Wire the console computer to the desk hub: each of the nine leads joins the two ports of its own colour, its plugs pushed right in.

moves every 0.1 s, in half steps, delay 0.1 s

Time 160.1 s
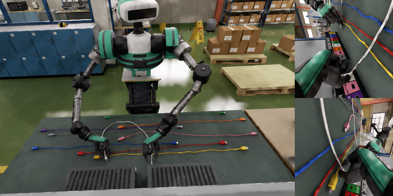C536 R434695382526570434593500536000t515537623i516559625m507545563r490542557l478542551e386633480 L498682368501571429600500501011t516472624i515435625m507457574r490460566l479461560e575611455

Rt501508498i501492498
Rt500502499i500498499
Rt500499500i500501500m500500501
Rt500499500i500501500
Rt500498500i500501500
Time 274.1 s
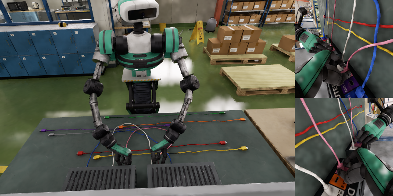C536 R465686357502577437598510516000t523538622i516561626m507545563r490543556l478542550e413630458 L507686361497570428598486483001t522463623i516440625m507455563r490457556l478458551e563633464

R500504494t500499500i500499500 L500498500t500499500i500501500
Ri500501500 Lt500501500i500499500
Rt499499500i499501500 Lt499501500i499499500
R500502497t500499500i500501500 Lt499502499i500499499
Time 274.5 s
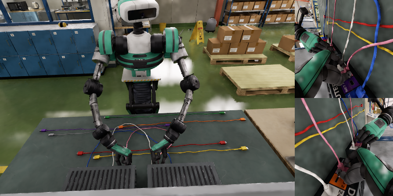C536 R465687357502577436598510515003t523536623i516563626m507545563r490543556l478542550e413631459 L507686361498570428597486483004t523465624i516437626m507455563r490457556l478458551e563633465

R500500500499502498500i500501500 L500500503i500499499
R500498506496506495500i500501499 L498498507500494506500
R499496514495510494500t499500499 L497496513501486510500
R498494520492512491500 L499492517502484512500
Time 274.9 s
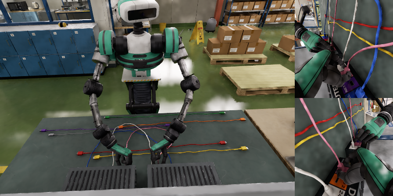C536 R465687358501575434599508511005t523534623i516564625m507545563r490543556l478542550e411633461 L507685362499570428599489488006t522467623i516436625m507455563r490457556l478458551e565634467

R499490524491514489500t492497501i499499499m500499511r500497510l501497509 L501490520502484514500i500501500
R500476534494512490500t494506499i501489497m500499510r500498509l501497508 L499480527502482514500
R498460544494510492500t497519494i503477492m500500505r500499504l500499504 L500468537502484512500t497502501m500501505r500501502l500500503
R494452558496514495500t502530486i506469485m500500497r500500497l500500498 L511452553501486507500t495502501m500503505r500502506l500501504
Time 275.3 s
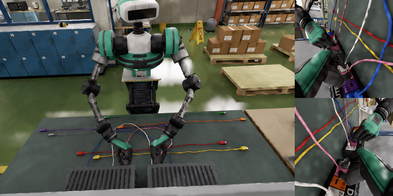C536 R465683364501572430600501503000t517537622i517558623m507544572r490540564l479539558e405636467 L507682367500571430600498499006t522467623i516437625m507455563r490457556l478458551e568637471

R488454570499518498500t498490503i498510503m499500502r500500502l500500502 L525446568500486503500t495502501m499501507r500502504l501503506
R485470573500524500500i498512504m499500502r500500502l500499503 L548462572500478500500t496501500r500503504l501501503
R481490568500530500500m500500502r500501503 L569486570500470500500i499500500m500500503r500502503
R479502565500532500500m500500502r500500502 L579502567500468500500t498501500m500500502r500501503l500500502
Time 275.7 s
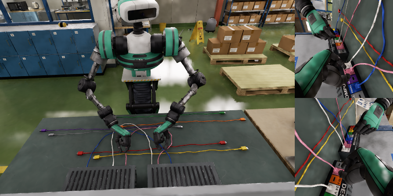C536 R462675378491571430599500488004t515533623i516560625m506544573r490540564l478539559e395639480 L515673381509571430599500513007t516469624i516437625m506457570r490460562l478460556e579638483

R476504562501534502500 L581506565500466500500m500500502
R476504559501534502500 L582506567500464500500m500500502r500500502e523506596
R478504561500534500500 L582508567502464499500e513506596
R476506562500534500500 L584508566500464497500m500499502r500499501l500501501
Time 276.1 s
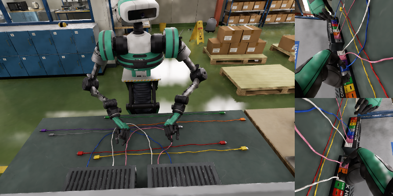C536 R456676393473571435592500462008t515530624i515563625m506544574r490540566l478539559e396647499 L535675397528571436592501540008t515470624i515437625m507458573r490461565l478460558e588639508

R476508562501534502500 L584508566500464497500r500499501l501501501
R478506561501534502500 L584508566502464499500
R478506561501534502500 L584508566502464499500
R476506562500534503500 L584508566500464497500
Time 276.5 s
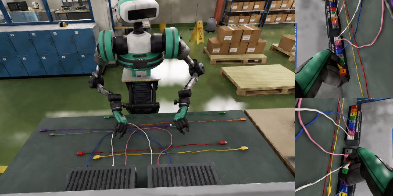C536 R451677407458571444580500440008t515530624i515563625m506544574r490540566l478539559e402651515 L553676411543571445578501562008t515470624i515437625m507457574r490460566l479461559e589637527

R476506562500534503500 L585510567500464497500
R478508561501532502500 L586510566502464499500
R478508561501532502500 L586508566502462499500
R476508559501534502500 L585508564502462499500
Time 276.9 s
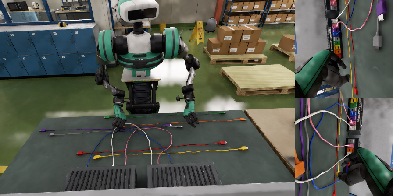C536 R446678419447571453566500425008t515530624i515563625m506544574r490540566l478539559e407652527 L569677423554571456563501578008t515470624i515437625m507457574r490460566l479461559e585635541

R476508559501534502500 L585510567502464499500
R478506561501534502500 L585510567502464499500
R478506561501532502500e523484549 L586510566502464499500
R478506561500532500500e504484536 L586512566500464497500
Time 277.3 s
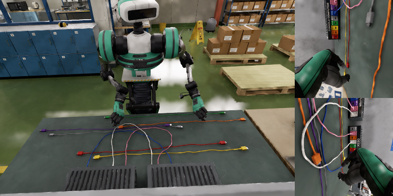C536 R440679432438571468545500411008t515530624i515563625m506544574r490540566l478539559e415650540 L588678438564572471540501592008t515470624i515437625m507457574r490460566l479461559e576632555

R476510562500532500500e505482537 L586514566502466499500
R472512566501534502500e514478545 L584516566502470499500
R473516570501534502500 L584518566502472499500
R471522574501532502500e499472543 L582520564502474499500
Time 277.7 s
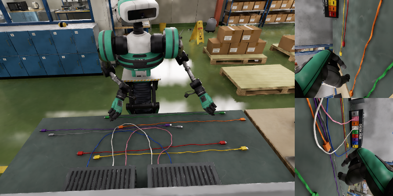C536 R434682449432572486520500402008t515530624i515563625m506544574r490540566l478539559e418644552 L608682454569571489515501599008t515470624i515437625m507457574r490460566l479461559e567629565

R471524574501530502500e479474531 L580522561502476499500
R473520562500524503500e480478522 L565518550502480499500
R481516542501516502500 L546512537502486499500
R491508523500508500500 L525506521499492498500
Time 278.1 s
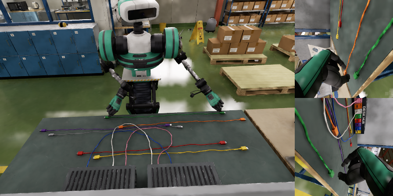C536 R428687463430571498502500400008t515530624i515563625m506544574r490540566l478539559e414638558 L622686465570571500501500600008t515470624i515437625m507457574r490460566l479461559e564628567

R498502507500504500500
R500500500
hold
hold
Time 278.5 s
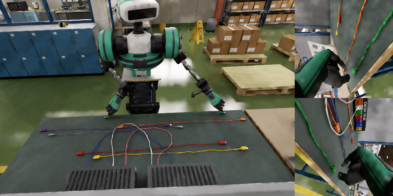C536 R428687464430571499501500400008t515530624i515563625m506544574r490540566l478539559e415638559 L624686466570571500499501600008t515470624i515437625m507457574r490460566l479461559e563629567

hold
R501498502 L500500500
R501496504
hold
hold
